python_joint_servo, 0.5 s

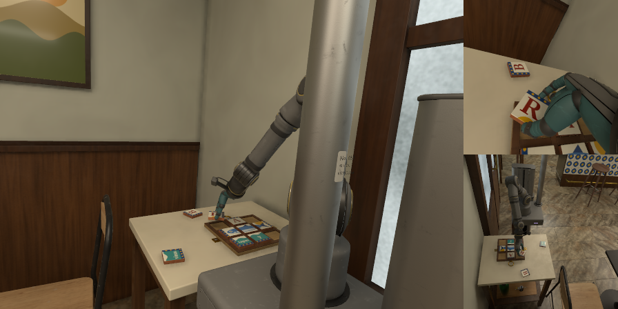R joints 50 30 43 127 41 -15 -26, 504 -35 60, 17 31 -93, 87 -49 0, 33, tips 12 8 104, 12 70 105, 6 37 53. Torso joints 533. Base. Camera -251 393 405, 84 -52 -15, -52 -85 8
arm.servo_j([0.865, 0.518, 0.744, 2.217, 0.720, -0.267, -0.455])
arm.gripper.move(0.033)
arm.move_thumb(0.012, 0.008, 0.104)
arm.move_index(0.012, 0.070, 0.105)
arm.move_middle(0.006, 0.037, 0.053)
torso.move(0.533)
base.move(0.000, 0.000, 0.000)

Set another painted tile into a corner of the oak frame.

arm.servo_j([1.233, 0.794, 0.813, 1.879, 0.269, 0.241, -0.717])
arm.gripper.move(0.018)
arm.move_thumb(0.014, 0.019, 0.103)
arm.move_index(0.014, 0.059, 0.104)
